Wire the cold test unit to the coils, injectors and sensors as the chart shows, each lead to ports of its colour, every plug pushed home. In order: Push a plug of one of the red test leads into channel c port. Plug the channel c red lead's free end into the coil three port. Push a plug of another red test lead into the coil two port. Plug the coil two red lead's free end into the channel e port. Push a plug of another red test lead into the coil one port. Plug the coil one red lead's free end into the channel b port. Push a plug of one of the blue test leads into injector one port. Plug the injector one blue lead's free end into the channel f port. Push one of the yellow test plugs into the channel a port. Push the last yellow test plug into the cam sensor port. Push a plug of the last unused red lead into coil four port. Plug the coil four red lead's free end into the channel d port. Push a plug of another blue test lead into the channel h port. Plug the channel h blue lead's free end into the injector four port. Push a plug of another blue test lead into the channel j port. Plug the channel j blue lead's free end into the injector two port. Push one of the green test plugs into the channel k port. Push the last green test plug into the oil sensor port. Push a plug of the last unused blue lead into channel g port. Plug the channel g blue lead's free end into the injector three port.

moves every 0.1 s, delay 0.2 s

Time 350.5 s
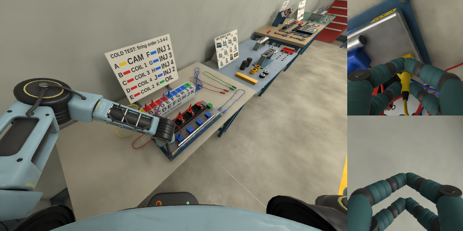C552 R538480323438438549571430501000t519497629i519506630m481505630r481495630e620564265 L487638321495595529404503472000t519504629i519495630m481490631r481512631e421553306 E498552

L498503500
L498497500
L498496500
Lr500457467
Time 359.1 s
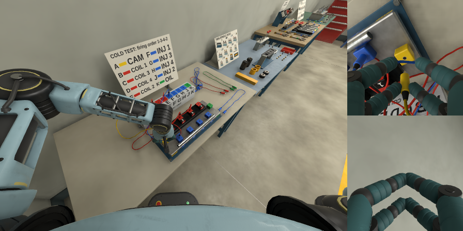C552 R538480323438439549571430501000t519497629i519506630m481505630r481495630e620564264 L486626320496598521402500481022t519520631i519481631m481489630r481512630e417546304 E498552

L499505497503505502500
L499511496506509503500
L499519496506508503500
L499523497
L499522498
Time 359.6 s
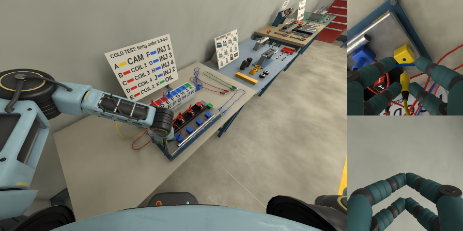C552 R538480323438439549571430501000t519497629i519506630m481505630r481495630e620564264 L486631319495596526401498489023t519520631i519481631m481489630r481512630e418547304 E498552

L499516500
L498509504
L498504508
L498501509
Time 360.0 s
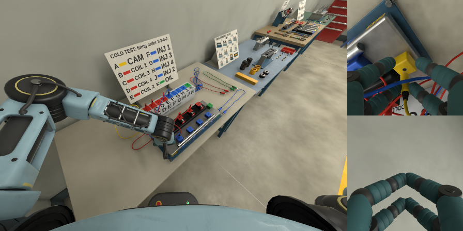C552 R538480323438439549571430501000t519497629i519506630m481505630r481495630e620564264 L486636319495596527401498489023t519520631i519481631m481489630r481512630e420550305 E498552

L498500507
L499499501
L499499494
L500499491
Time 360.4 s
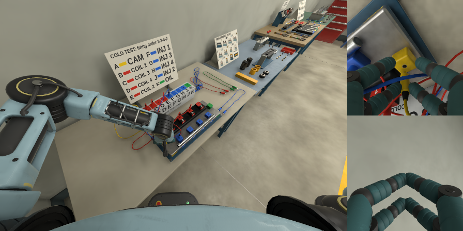C552 R538480323438439549571430501000t519497629i519506630m481505630r481495630e620564264 L486636322495596527401498489023t519520631i519481631m481489630r481512630e420550305 E498552

L500499491
L500501493
L499503496
hold
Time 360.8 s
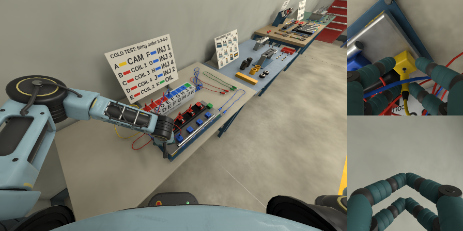C552 R538480323438439549571430501000t519497629i519506630m481505630r481495630e620564264 L486636320495596527401498489023t519520631i519481631m481489630r481512630e420551305 E498552

L499501499
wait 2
L499502499
L499505499
L499508499
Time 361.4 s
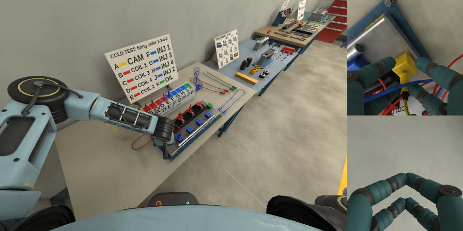C552 R538480323438439549571430501000t519497629i519506630m481505630r481495630e620564264 L486637319495596527401498489023t519520631i519481631m481489630r481512630e420551305 E498552

L499510500
L499512500
L498513500
hold
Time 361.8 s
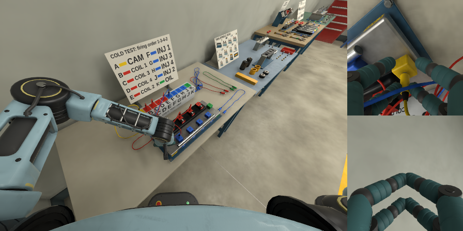C552 R538480323438438549571430501000t519497629i519506630m481505630r481495630e620564265 L486639320495596527401498489023t519520631i519481631m481489630r481512630e420552305 E498552

hold
hold
hold
hold
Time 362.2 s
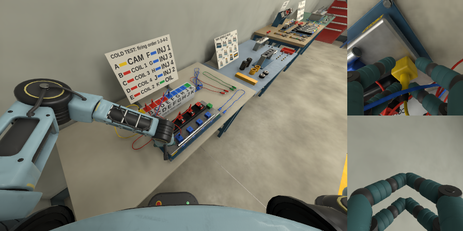C552 R538480323438438549571430501000t519497629i519506630m481505630r481495630e620564265 L486639320495596528401498489023t519520631i519481631m481489630r481511630e420553306 E498552

L499502500e502498501
L499496500
L499495500
hold
hold
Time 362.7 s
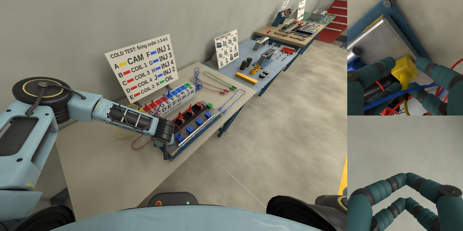C552 R538480323438439549571430501000t519497629i519506630m481505630r481495630e620564265 L486638320495596527401497489023t519520631i519481631m481489630r481512630e421551305 E498552

hold
hold
hold
Lm500522488r500477488
Lm500499500r500499500
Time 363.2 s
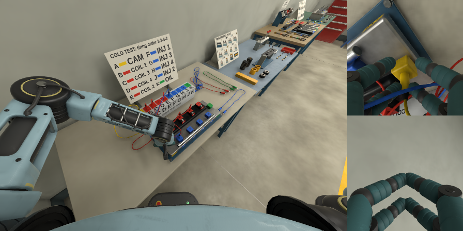C552 R538480323438439549571430501000t519497629i519506630m481505630r481495630e620564264 L486638319495596526401498489023t519520631i519481631m481489630r481512630e420551305 E498552

Lt500502500i500498500m500498500r500502500
Lt500505500i500495500m500496500r500504500
Lt500503500i500496500r500503499
Lt500501500
Lm500494500r500506500
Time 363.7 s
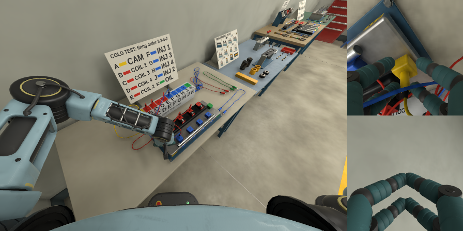C552 R538480323438439549571430501000t519497629i519506630m481505630r481495630e620564264 L486638320495596527401498489028t519523631i519478631m481485631r481515631e420551305 E498552

Lm500493500r500506500
L499495494r500506501
L501486488
L503474479
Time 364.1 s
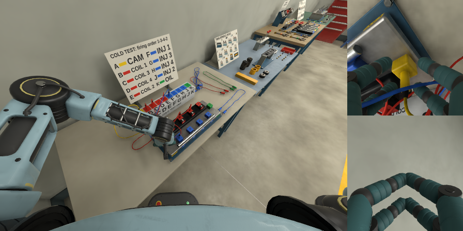C552 R538480323438439549571430501000t519497629i519506630m481505630r481495630e620564264 L486638319495596527401498489030t519523631i519477631m481480631r481520631e420551305 E498552

L505463470r500501500
L506455465501500500500
L506451464e501474498
L504451473503498498500e498473496
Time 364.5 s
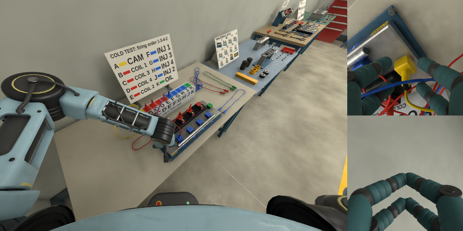C552 R538480323438439549571430501000t519497629i519506630m481505630r481495630e620564264 L488627311495596527401498489030t519523631i519476631m481478631r481523631e420546304 E498552

L501453488505496495500m500499501e491476493
L498457507509494492500e483479490
L494461524512492489500
L491464536514490487500
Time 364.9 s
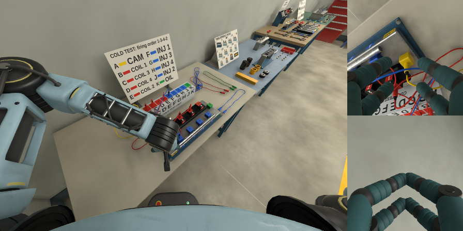C552 R538480323438438549571430501000t519497629i519506630m481505630r481495630e620564265 L489612305498595531401502487030t519523631i519476631m481477631r481523631e417537303 E498552

L489466543515490485500
L488466545515490484500
L486466545515491483500
L484466544515491482500
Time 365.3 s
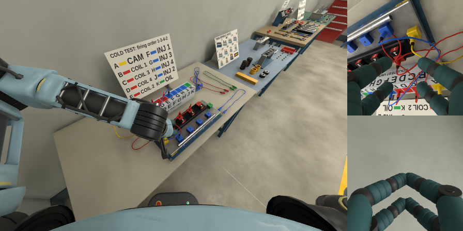C552 R538480323438439549571430501000t519497629i519506630m481505630r481495630e620563265 L487600317508589546405520478030t519523631i519476631m481476631r481523631e407534297 E498552

L482466542514491482500e464503476
L480466539514492481500
L478467536514492481500
L477467534513493480500
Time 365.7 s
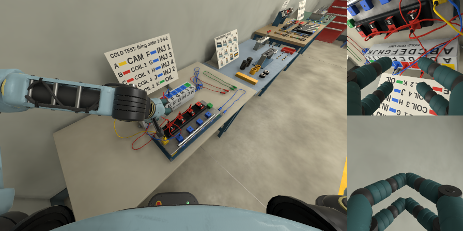C552 R538480323438439549571430501000t519497629i519506630m481505630r481495630e620563264 L482588333520577560414543473030t519523631i519476631m481476631r481523631e395536289 E498552

L477467532513493480500
L477467531512494479500
L477467530512495479500
L478467530512496479500
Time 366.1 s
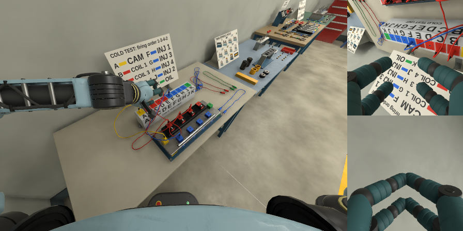C552 R538480323438439549571429501000t519497629i519506630m481505630r481495630e620563264 L476577345531562573429565474030t519523631i519476631m481476631r481523631e385540280 E498552

L479467529511496479500
L479467529511497478500
L480467529511498477500
L481468528510499478500
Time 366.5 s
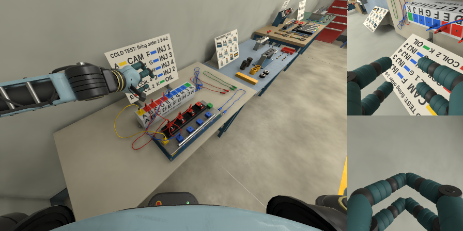C552 R538480323438439549571429501000t519497629i519506630m481505630r481495630e620563265 L469565356540543581449584481030t519523631i519476631m481476631r481523631e380544274 E498552

L481469527510499478500e496506493
L484471524509500480500e497507496
L486476520507500483500e499507499
L490483514505501488500
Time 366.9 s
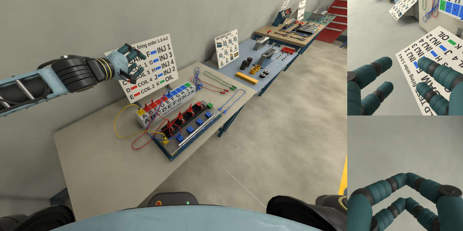C552 R538480323438439549571430501000t519497629i519506630m481505630r481495630e620563265 L462553367548520586475596491030t519523631i519476631m481476631r481523631e378547270 E498552

hold
L498495502502500497500
hold
hold
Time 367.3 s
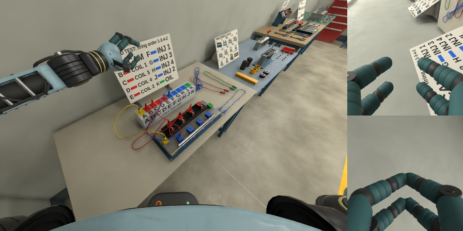C552 R538480323438439549571430501000t519497629i519506630m481505630r481495630e620563264 L460549371550512586485599495030t519523631i519476631m481476631r481523631e378548270 E498552

hold
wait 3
L501499499
hold
hold
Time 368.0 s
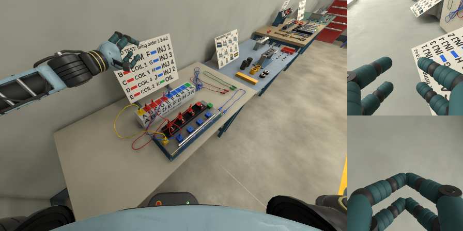C552 R538480323438439549571430501000t519497629i519506630m481505630r481495630e620564265 L460548371550511586485599496030t519523631i519476631m481476631r481523631e378549271 E498552

hold
hold
B500499501
B500495505
B501490510
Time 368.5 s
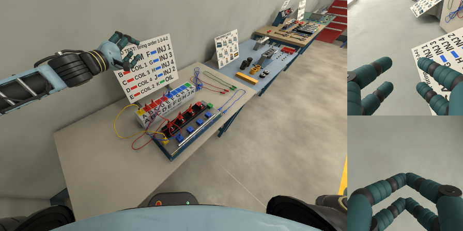C552 R538480323438439549571429501000t519497629i519506630m481505630r481495630e620564264 L460548371550511586485599496030t519523631i519476631m481476631r481523631e378549271 E498552

B501484516
B502479521
B503474527
B503469532
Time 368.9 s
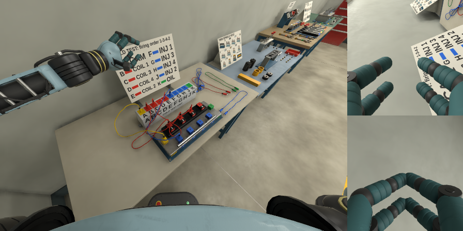C552 R538480323438439549571429501000t519497629i519506630m481505630r481495630e621564265 L460548371550511586486599496030t519523631i519476631m481476631r481523631e378549271 E498552

B503464536
B504460541
B505456546
B506452550
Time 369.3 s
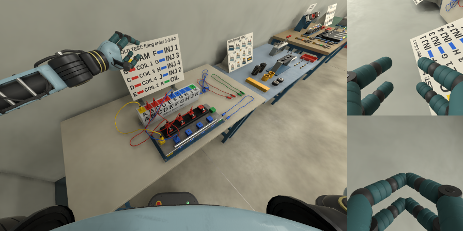C552 R538480323438439549571429501000t519497629i519506630m481505630r481495630e621564265 L460548371550511586486599496030t519523631i519476631m481476631r481523631e378549271 E498552

B506448553
B507445557
B507442560
B507439563
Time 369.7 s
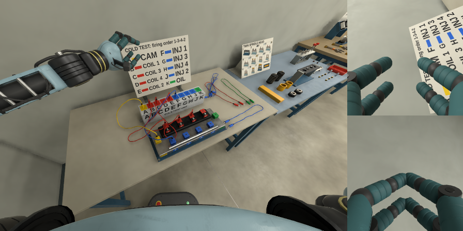C552 R538480323438439549571429501000t519497629i519506630m481505630r481495630e620564265 L460548371550511586485599496030t519523631i519476631m481476631r481523631e378549271 E498552

B508437565
B509435567
B509433568
B509432570
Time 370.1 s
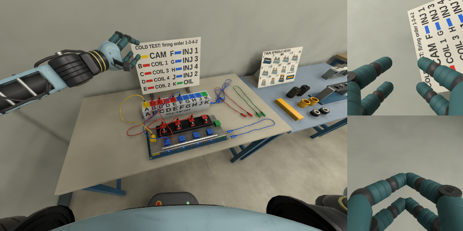C552 R538480323438439549571430501000t519497629i519506630m481505630r481495630e620564265 L460548371550511586485599496030t519523631i519476631m481476631r481523631e378549272 E498552

B509432571
B509432571
B509432570
B509432570
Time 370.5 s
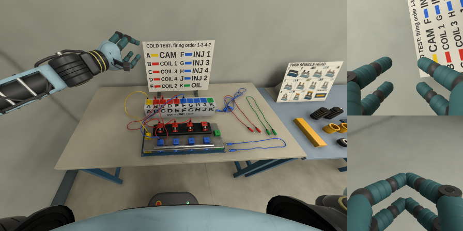C552 R538480323438439549571430501000t519497629i519506630m481505630r481495630e617564261 L460548371550511586485599496030t519523631i519476631m481476631r481523631e375549274 E498552

B509433569
B509435567
B508437565
B507439563
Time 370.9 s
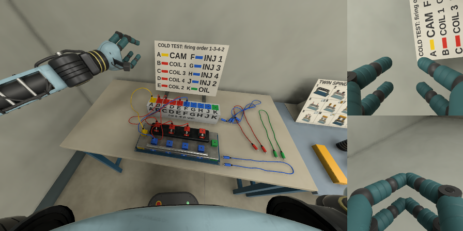C552 R538480323438439549571430501000t519497629i519506630m481505630r481495630e620564265 L460548371550511586485599496030t519523631i519476631m481476631r481523631e377549271 E498552

B507441561
B507444557
B506448554
B506452550
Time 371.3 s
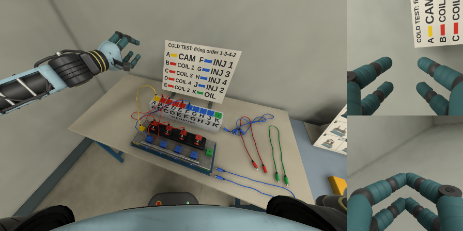C552 R538480323438439549571430501000t519497629i519506630m481505630r481495630e620564265 L460548371550511586485599496030t519523631i519476631m481476631r481523631e377549271 E498552

B505455546
B504459542
B504464537
B503469532
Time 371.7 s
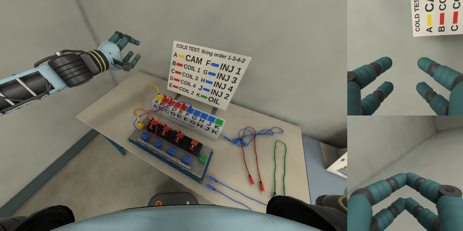C552 R538480323438439549571430501000t519497629i519506630m481505630r481495630e620564264 L460548371550511586485599496030t519523631i519476631m481476631r481523631e377549271 E498552

B502474527
B502479522
B502484517
B501489511
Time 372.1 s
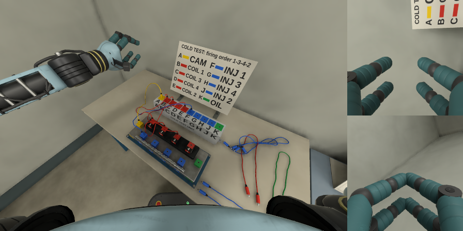C552 R538480323438439549571430501000t519497629i519506630m481505630r481495630e620564265 L460548371550511586485599496030t519523631i519476631m481476631r481523631e377549271 E498552

B500494505
hold
hold
hold
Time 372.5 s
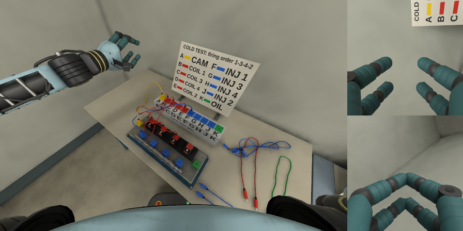C552 R538480323438439549571430501000t519497629i519506630m481505630r481495630e620563264 L460548371550511586485599496030t519523631i519476631m481476631r481523631e377549271 E498552

hold
hold
hold
hold
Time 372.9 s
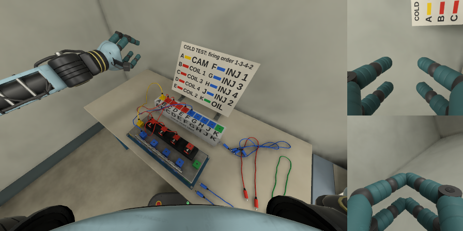C552 R538480323438439549571430501000t519497629i519506630m481505630r481495630e620564264 L460548371550511586485599496030t519523631i519476631m481476631r481523631e378549271 E498552

hold
R498500499
R494504503497500497500t500521486i500465473m500466473r500534473
R488509507494500495500t500505496i500485490m500486490r500514490
R482516512491501491500t500486501i500509499m500510499r500490499
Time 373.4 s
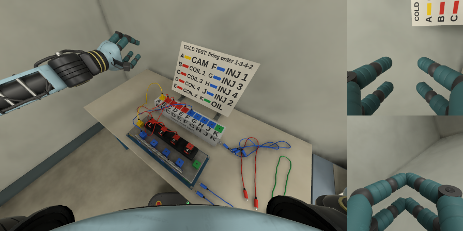C552 R537480323438439550570429502000t519496629i519506630m481505630r481495630e620563265 L460548371550511586485599496030t519523631i519476631m481476631r481523631e378549271 E498552

R479523516489501489500t500481502i500518501m500518501r500482501
R480531521487502485500
R483538524485503483500
R487545524484504481500
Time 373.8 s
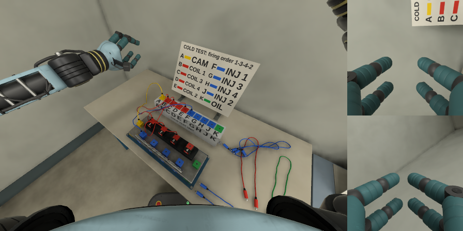C552 R530487329432453556562422510022t519480631i519518631m481518631r481482631e622555263 L460548371550511586485599496030t519523631i519476631m481476631r481523631e378549271 E498552

R490550523484504480500i500502500
R493554521484502479500
R496555520484501479500
R499557517484500479500
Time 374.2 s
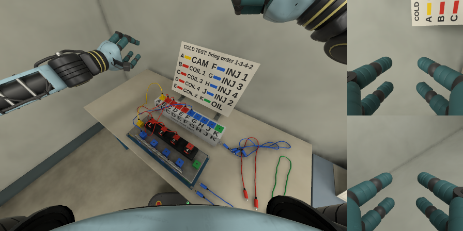C552 R527504338428479566545413522030t519477631i519523631m481523631r481478631e622549262 L460548371550511586485599496030t519523631i519476631m481476631r481523631e378549271 E498552

R502559514484499479500
R505561511484497479500
R508563508484496480500
R510564505485494481500
